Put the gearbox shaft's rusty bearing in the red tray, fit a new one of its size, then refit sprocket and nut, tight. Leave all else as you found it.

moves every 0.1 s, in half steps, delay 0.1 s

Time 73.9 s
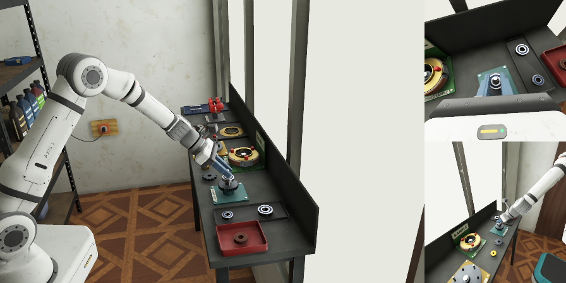C525 R508652513569572492488500401021e419550467

R499524498
R500526500
R497532499
hold
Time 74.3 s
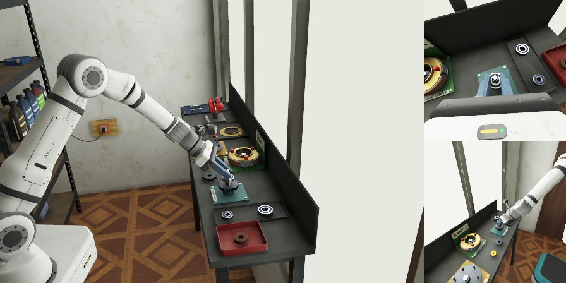C525 R508654513571570492488501401021e420551468

hold
hold
R502518499
R502510499
R502500499
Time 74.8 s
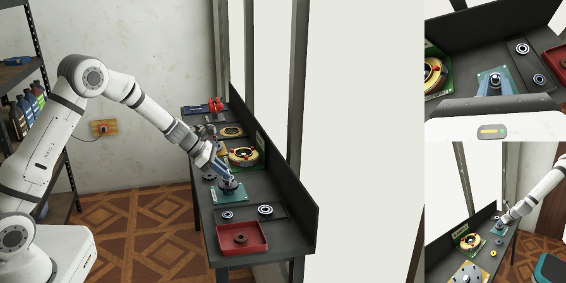C525 R508654513571570492488500401021e419551467

R502490499499500503527
hold
R500492500
hold
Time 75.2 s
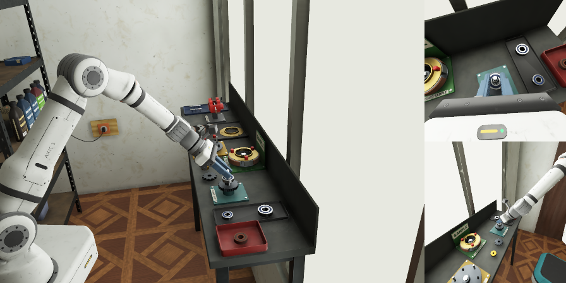C525 R508653513570571492488500401024e419550467

hold
hold
hold
R500508500
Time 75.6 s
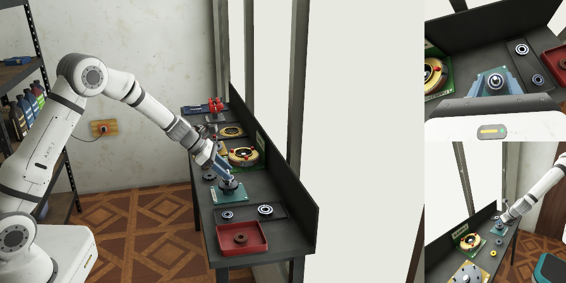C525 R508652513569571492488500401048e419550467

R500514500
R500520500
R500518500
R499512498
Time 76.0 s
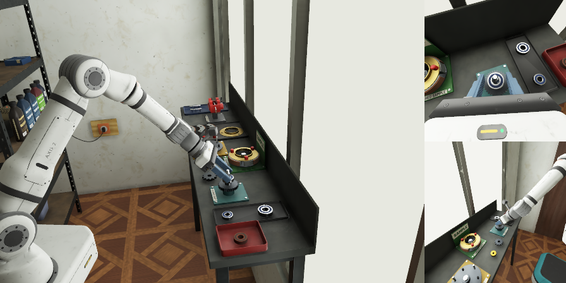C525 R508656513569572492488500401048e420551468

hold
hold
R500498500500500500460
R500500500500500500460
R500500500500500500460
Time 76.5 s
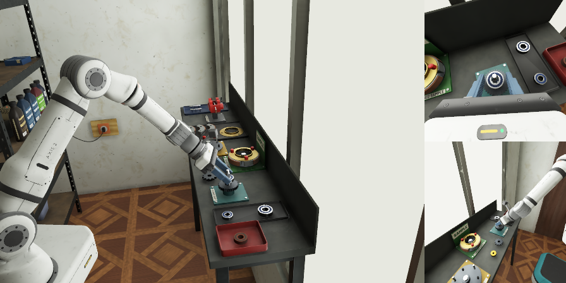C525 R508656513569571492488500401048e420552468

hold
R500500500500500500461
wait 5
R500496500
R500494500
hold
hold
hold
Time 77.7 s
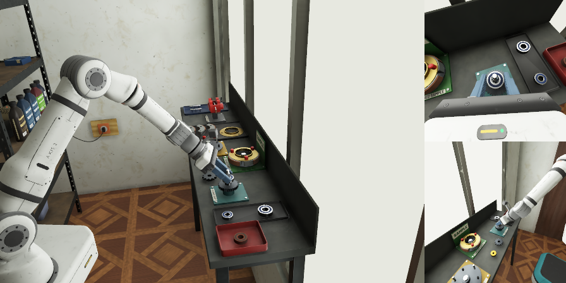C525 R508656513569572492488500401038e420552468

hold
hold
R500494500500500500510
hold
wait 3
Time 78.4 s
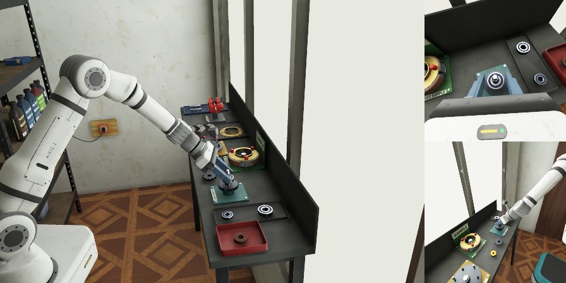C525 R508655513569572492488500401048e420551468

hold
hold
hold
R500488500500500500518
R500472500
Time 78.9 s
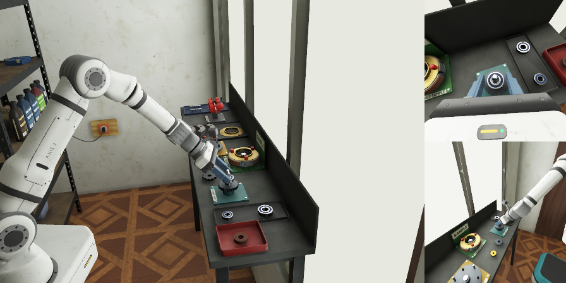C525 R508656513569572492488500401048e420551468

R498456501
R495450506
R484456523
R472468544
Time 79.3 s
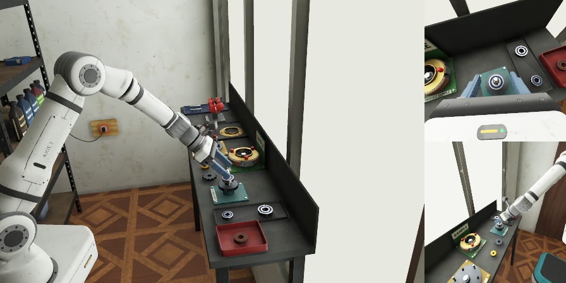C525 R508647514569572492488500401066e416547465

R459490567
R451506580501500497500
R446526584
R450542579
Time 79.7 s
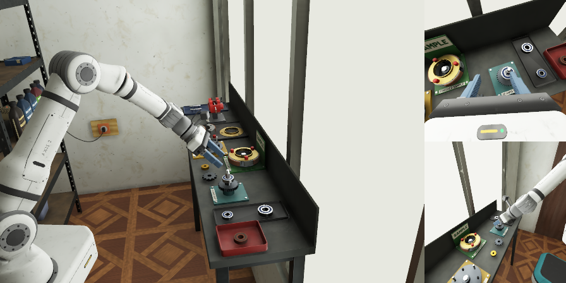C525 R500645525570571492488500401066e413549470

R461556563499500498500
R473564545
R484556526
R494540512
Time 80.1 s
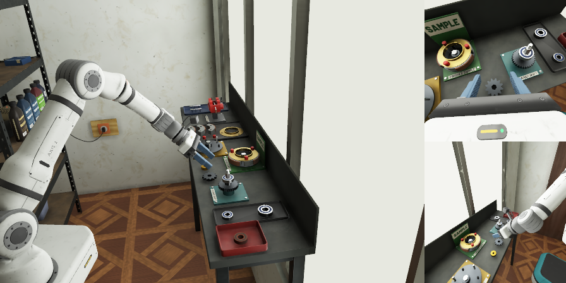C525 R492657539571570491488499401066e412559482

R499518503
R500506500
hold
hold
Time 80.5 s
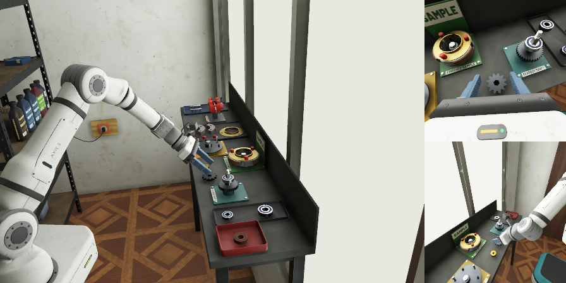C525 R491661540571570491488500401066e413560484

hold
R499512498
R499524498
R499538498
R500540500
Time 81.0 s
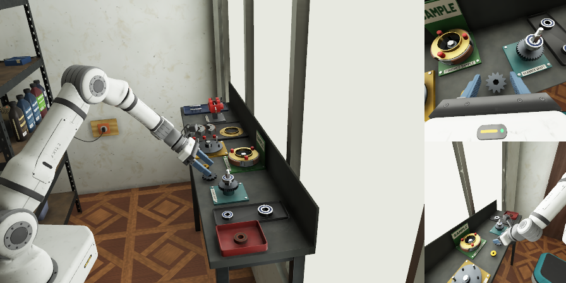C525 R491664540571570492488500401066e413562485

R499538498
R500528500
R500514500
R500504500
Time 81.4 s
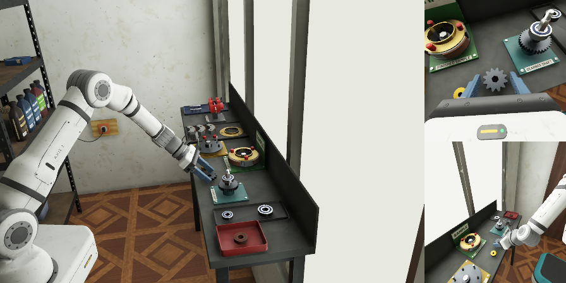C525 R491670540571570491488500401066e415565487

hold
R500500500500500500460
R500500500500500500460
R500500500500500500460
R500498500500500500460
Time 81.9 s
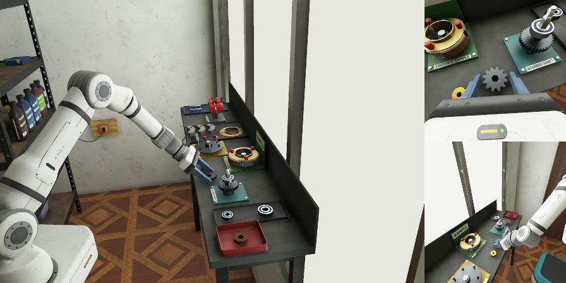C525 R491671540571570491488500401059e415565487

R500498500500500500460
R500498500500500500490
R500500500502500499490
R500500500502500499490
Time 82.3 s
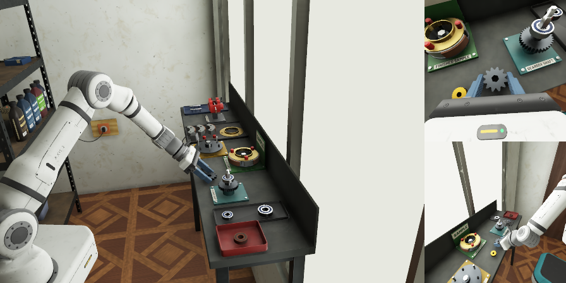C525 R491671540571570492488500401052e415565487

hold
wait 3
R499484498
R501468497
R504438492
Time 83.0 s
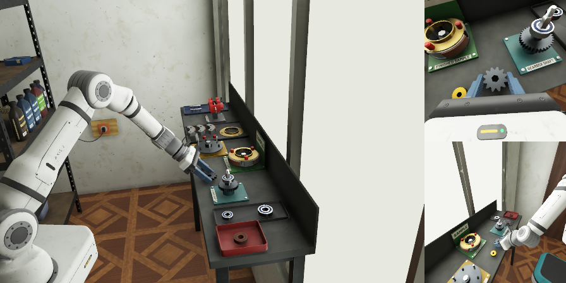C525 R491669540571570492488500401052e414563486

R511420480
R523408462
R533412446
R544424430
